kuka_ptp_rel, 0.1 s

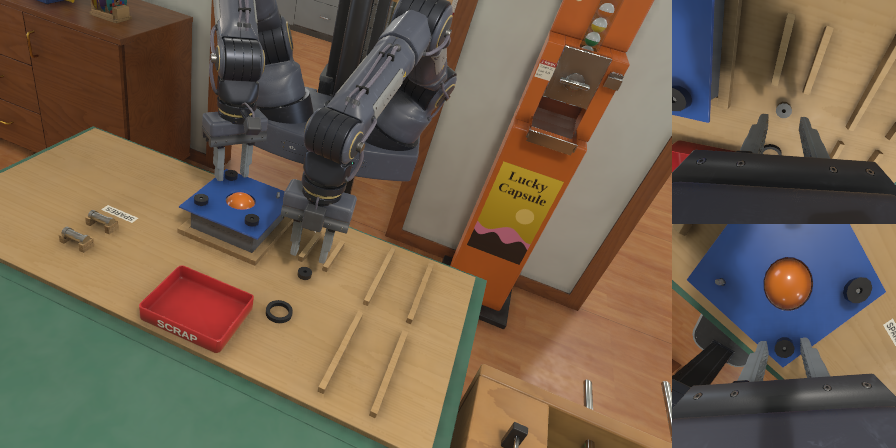R joints -14 33 -2 102 -24 52 166, 459 -141 93, 0 0 -100, 67 -74 0, 42. L joints -24 62 -16 56 -5 68 16, 613 54 75, 0 -1 -100, 2 100 -1, 40. Torso joints 536. Base. Camera 1283 116 634, -81 -3 -59, -17 97 18

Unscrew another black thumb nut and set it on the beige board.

R: PTP_REL {A1 -0.28, A2 -0.10, A3 -0.30, A4 0.16, A5 0.19, A6 -0.09, A7 -0.09}
L: PTP_REL {A1 -0.02, A2 -0.04, A3 0.00, A4 -0.03, A5 0.00, A6 0.07, A7 0.01}
